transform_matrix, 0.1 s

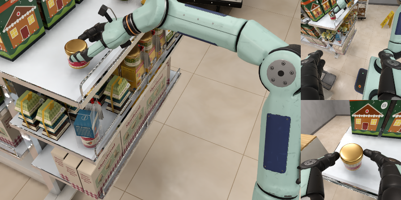R 716 -426 422, 79 28 -54, 25 -96 -14, 89, tips 0 -44 177, 15 45 178, -15 90 178. L 326 41 542, 31 -70 -64, -92 -39 -1, 152, tips 0 92 177, 15 -91 178, -15 -91 178. Camera 184 180 1076, 29 -59 -75, -90 -44 0
right matrix: 0.553 0.250 0.795 0.716 0.026 -0.959 0.284 -0.426 0.833 -0.137 -0.537 0.422; gripper: 0.089; thumb: 0.000 -0.044 0.177; index: 0.015 0.045 0.178; middle: -0.015 0.090 0.178
left matrix: 0.241 -0.920 0.308 0.326 -0.597 -0.391 -0.701 0.041 0.765 -0.015 -0.644 0.542; gripper: 0.152; thumb: 0.000 0.092 0.177; index: 0.015 -0.091 0.178; middle: -0.015 -0.091 0.178

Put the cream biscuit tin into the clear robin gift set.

right matrix: 0.480 0.254 0.840 0.699 -0.006 -0.956 0.292 -0.423 0.877 -0.145 -0.458 0.455; gripper: 0.086; thumb: 0.000 -0.042 0.177; index: 0.015 0.042 0.178
left matrix: 0.241 -0.920 0.309 0.325 -0.597 -0.391 -0.700 0.041 0.765 -0.015 -0.644 0.542
